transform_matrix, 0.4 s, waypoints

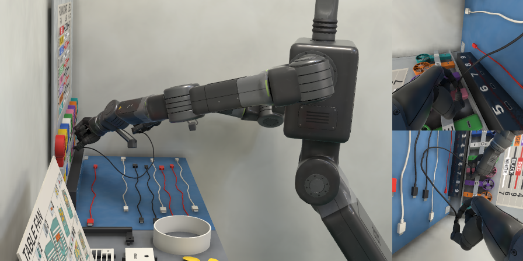R 606 -302 115, 66 -38 -65, 49 87 0, 5, tips 18 33 106, 20 60 108, 6 45 62, -10 43 55, -22 42 50. L 729 -43 103, 73 24 -64, -31 95 0, 2, tips 19 -35 106, 20 -59 108, 6 -45 62, -10 -43 56, -22 -42 51. Base. Camera -12 1591 601, 20 -95 -23, -97 -22 6
right matrix: -0.562 0.493 0.664 0.606 0.318 0.870 -0.376 -0.302 -0.763 0.000 -0.646 0.115; gripper: 0.005; thumb: 0.018 0.033 0.106; index: 0.020 0.060 0.108; middle: 0.006 0.045 0.062; ring: -0.010 0.043 0.055; little: -0.022 0.042 0.050
left matrix: -0.614 -0.306 0.728 0.729 -0.194 0.952 0.237 -0.043 -0.765 0.004 -0.643 0.103; gripper: 0.002; thumb: 0.019 -0.035 0.106; index: 0.020 -0.059 0.108; middle: 0.006 -0.045 0.062; ring: -0.010 -0.043 0.056; little: -0.022 -0.042 0.051
base: 0.000 0.000 0.000

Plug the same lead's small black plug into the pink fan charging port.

right matrix: -0.563 0.493 0.664 0.606 0.318 0.870 -0.376 -0.302 -0.763 -0.001 -0.647 0.115; gripper: 0.000; thumb: 0.019 0.043 0.101; index: 0.020 0.049 0.102; ring: -0.011 0.043 0.056; little: -0.022 0.042 0.051
left matrix: -0.610 -0.310 0.729 0.731 -0.194 0.951 0.241 -0.042 -0.768 0.005 -0.640 0.103; gripper: 0.003; thumb: 0.019 -0.034 0.106; index: 0.019 -0.060 0.108
